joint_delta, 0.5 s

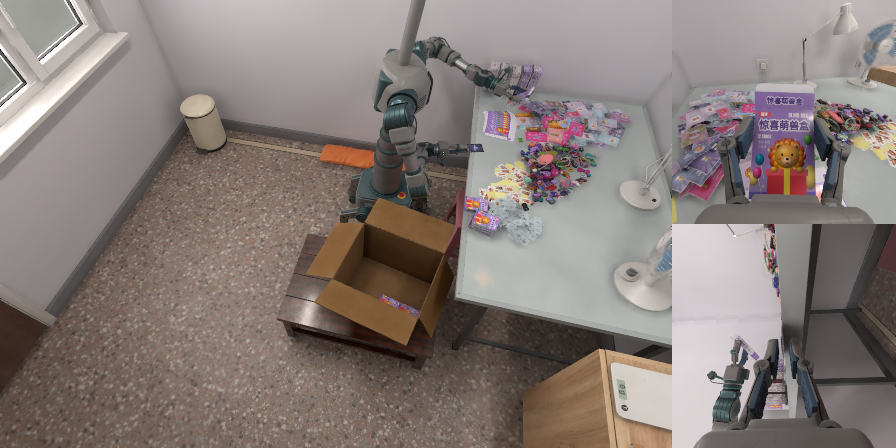R joints 30 18 -98 103 -70 -80 8, 373 56 719, 97 26 1, 1 1 -100, 13. L joints 30 66 -41 114 -22 -17 -93, 598 290 903, 93 -36 -9, -36 -93 1, 71. Torso joints 269. Base. Camera 140 -1499 2152, -17 55 -82, 97 25 -3

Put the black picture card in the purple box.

R506500504497507511501487 L500500500500500500500495 B500500500
